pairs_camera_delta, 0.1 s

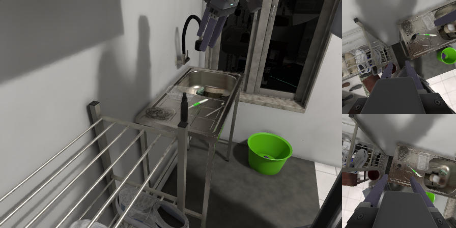R 112 -309 855, -28 77 57, 24 -52 82, 64. L 110 -205 686, -24 69 69, 65 -41 64, 36. Camera 1387, -1 -84 -54

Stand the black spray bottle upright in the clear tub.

R: position x=+0 y=+2 z=+1 | L: position x=+0 y=+2 z=+2
